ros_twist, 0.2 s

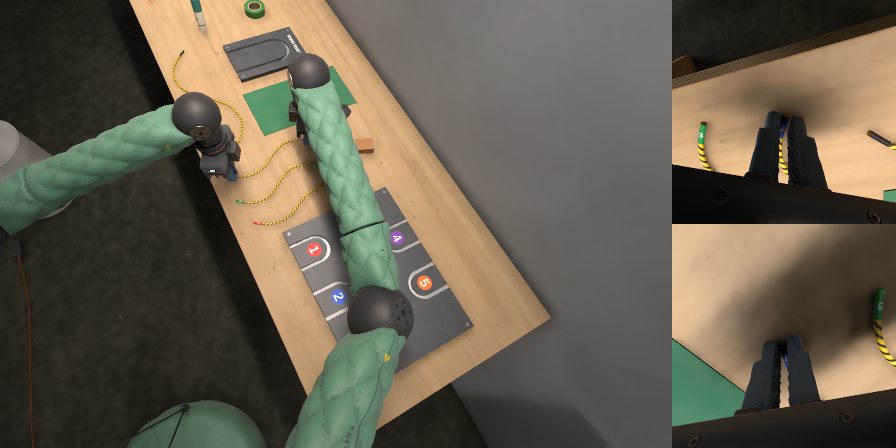R 993 -73 12, 0 -1 -100, -97 -25 0, 8. L 826 65 13, 3 -13 -99, 96 27 0, 9. Camera 452 -245 784, 40 4 -92, 29 -95 9

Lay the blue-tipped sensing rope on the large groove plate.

right_twist: {linear: {x: 0.000, y: 0.000, z: 0.000}, angular: {x: 0.00, y: 0.00, z: 0.00}}
right_gripper: {position: 0.000}
left_twist: {linear: {x: 0.000, y: 0.000, z: 0.000}, angular: {x: 0.00, y: 0.00, z: 0.00}}
left_gripper: {position: 0.000}
